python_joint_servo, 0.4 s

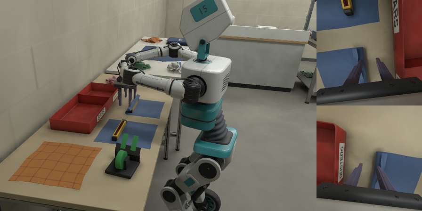R joints 100 18 -112 63 107 -78 -63, 579 -132 45, 0 0 -100, -96 -27 0, 50. L joints 93 4 -99 61 97 -84 -18, 541 2 45, 0 0 -100, 96 27 0, 50. Torso joints 293. Base. Camera -272 1360 770, 36 -84 -42, -91 -41 5
right.servo_j([1.741, 0.306, -1.946, 1.107, 1.865, -1.360, -1.104])
right.gripper.move(0.050)
left.servo_j([1.630, 0.064, -1.730, 1.066, 1.698, -1.463, -0.308])
left.gripper.move(0.050)
torso.move(0.293)
base.move(0.000, 0.000, 0.000)

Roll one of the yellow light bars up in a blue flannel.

right.servo_j([1.765, 0.387, -1.951, 1.275, 1.838, -1.336, -1.021])
left.servo_j([1.633, 0.092, -1.725, 1.190, 1.684, -1.457, -0.212])
